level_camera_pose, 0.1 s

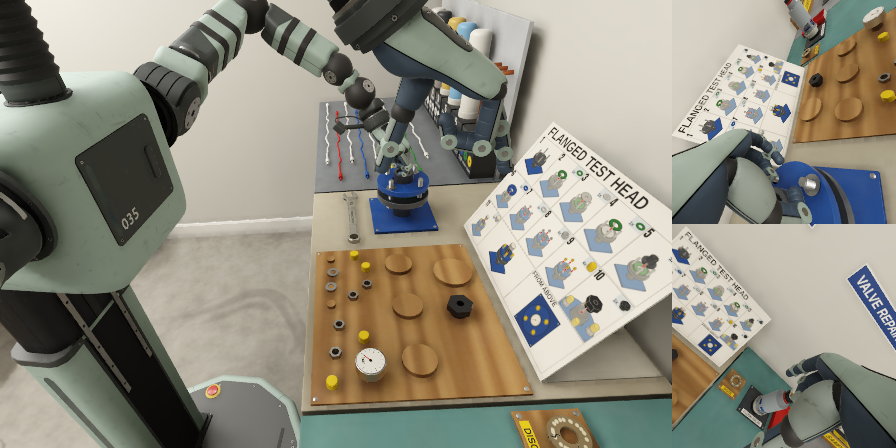R 80 146 277, -1 100 0, 99 1 -12, 61, tips 13 -11 103, 13 89 104, 5 37 62, -9 34 56. L 109 435 779, 3 100 -3, -75 4 66, 18, tips 14 -18 90, 14 -61 91, 5 -37 62, -8 -34 55. Base. Camera 573, -4 59 81, 100 6 0
R520537319499600500599501488061t500500500i500500500m500500500r500500500 L527609445503600497425504566018t500500500i500500500m500500500r500500500 B500500500

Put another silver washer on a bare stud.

R520536319499600500599501488061i500499501 L524604441503600498416504554023t500502500i500498500m500500499
